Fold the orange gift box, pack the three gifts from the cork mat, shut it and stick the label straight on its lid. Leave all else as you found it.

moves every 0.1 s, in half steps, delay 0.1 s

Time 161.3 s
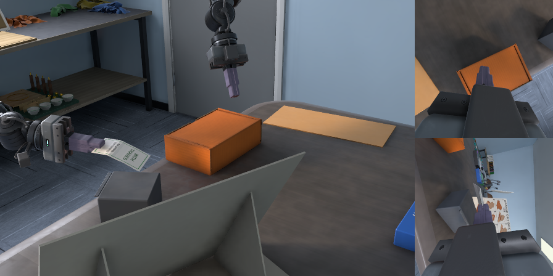C525 R440621509597510477510400498000e318563543 L515616568516585449404500471000e500549677

R564502582501518503500
R564502580502518501500
R564502580502518501500
R564500580499518502500
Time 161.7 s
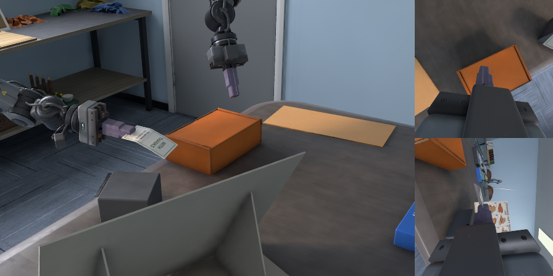C525 R455621527592511463510401495000e324574548 L514616568516585449404500471000e500549677

R564500580499520502500e564562550
R564502580502520501500
R564502580502518501500
R564502582499518502500
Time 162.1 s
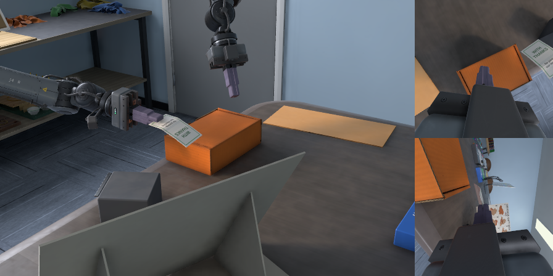C525 R469621544586513450511401493000e338588560 L515616568516585449404500471000e500549677

R562502581499518502500
R563506577501516503500
R561510570502512501500
R549512556500506500500e565508553
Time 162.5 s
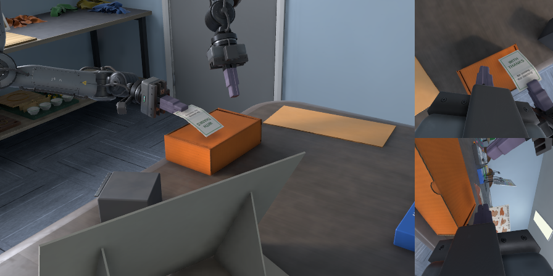C525 R484622562579514440511401491000e357598579 L515616568516585449404500471000e500549677

R534512538
R518506516
hold
hold
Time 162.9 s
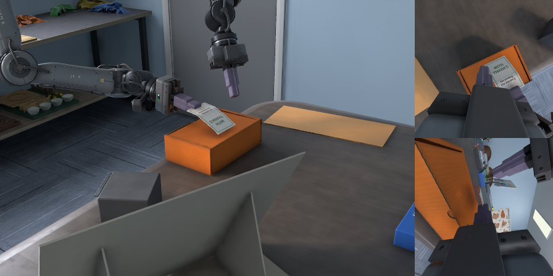C525 R490624569578514439511401491000e368599588 L515616568516585449404500471000e500549677

hold
hold
R494512498500498500500
R489524496 L499502497
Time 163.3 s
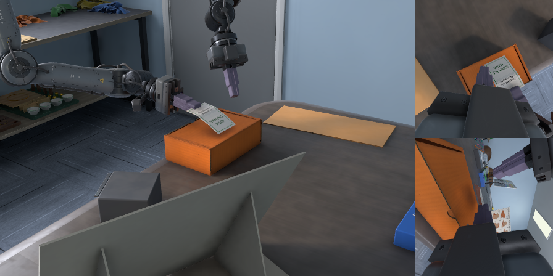C525 R490625569578514439511401491000e368599588 L515616568516585449404500471000e500549677

R489530496500498500500 L487516481
R496530501 L476532465e483506463
R500528500 L470544450
R502526501 L468548443
